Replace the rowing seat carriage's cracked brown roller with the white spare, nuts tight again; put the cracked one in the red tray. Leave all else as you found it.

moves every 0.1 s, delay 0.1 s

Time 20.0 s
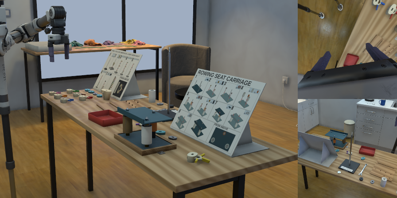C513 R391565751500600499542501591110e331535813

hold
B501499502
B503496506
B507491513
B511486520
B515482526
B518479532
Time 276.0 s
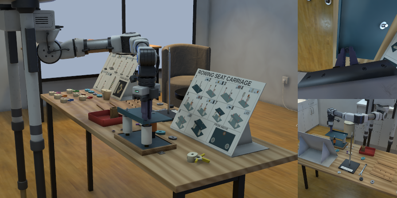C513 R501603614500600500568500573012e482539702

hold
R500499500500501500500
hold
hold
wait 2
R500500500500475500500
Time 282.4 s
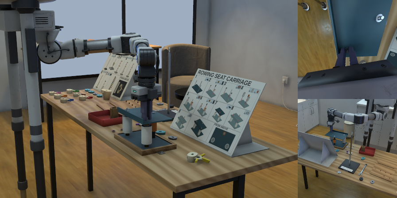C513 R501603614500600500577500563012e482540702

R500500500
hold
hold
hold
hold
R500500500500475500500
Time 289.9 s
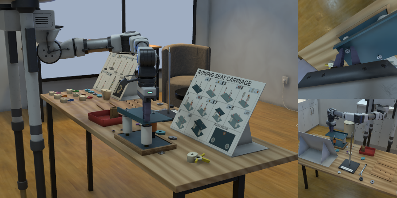C513 R501603614500600500456500590020e482537701

R500500500500438499500
R500500500500438499500
R500500500500438500500
R500500500500438499500
R500500500500438499500
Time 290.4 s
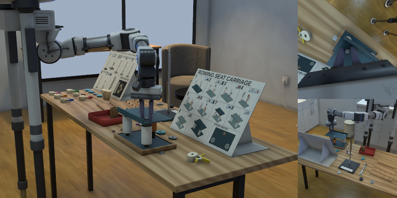C513 R501603614500600500400500510020e482535701

R500500500500438500500
R500500500500438500500
R500500500501438499500
R500499500501439499500
R500500500500439499500
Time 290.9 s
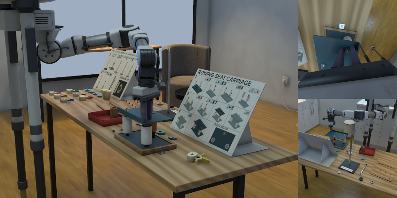C513 R501603614500600500448500414020e481531700

R500500500500438499500
R500500500500438500500
R500500500501438500500
R500500500501439500500
R500500500500447499500
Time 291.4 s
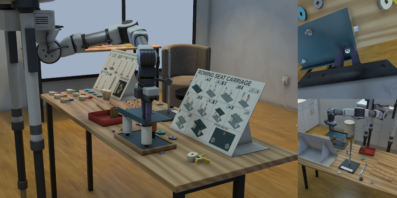C513 R501603614500600500555500416020e480526699

R500500501500458499488
R499500500500475500500
R500500500
hold
hold
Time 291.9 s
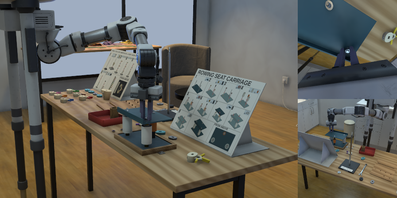C513 R501603614500600500593500464013e479523698

hold
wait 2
R500500500500522500490
R500500500500544500500
R500500500500554501500
R500500500500555501500
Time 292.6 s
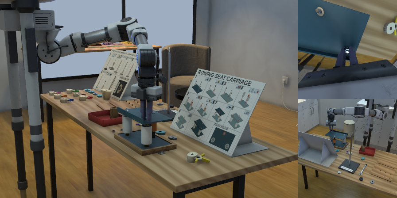C513 R501603614500600500578500437012e480524699

R500500500500555500500
R500500500499555500500
R500500500499555501500
R500500500499555501500
R500500500500555501500
